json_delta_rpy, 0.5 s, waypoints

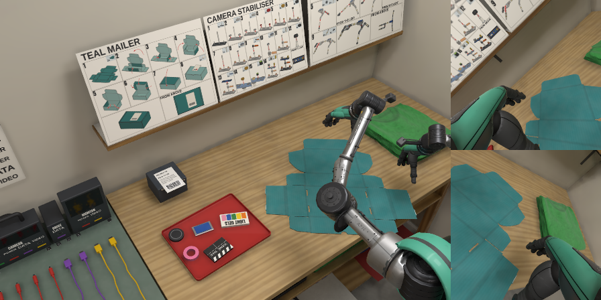R 456 -182 967, -19 9 -98, 89 -41 -21, 96, tips 15 -12 123, 21 106 124, 4 106 125, -13 107 122, -28 104 102. L 621 1 1098, 0 0 -100, -100 0 0, 96, tips 15 12 123, 21 -106 124, 4 -106 125, -13 -107 122, -28 -104 102. Base. Camera -229 847 2019, 68 -31 -66, -43 -90 -2

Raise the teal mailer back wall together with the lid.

{"right": {"position": {"x": -0.4, "y": 0.0, "z": -21.9}}, "left": {"position": {"x": 27.4, "y": 95.4, "z": -76.8}, "rotation": {"roll": 0.8, "pitch": 4.7, "yaw": -14.0}}}
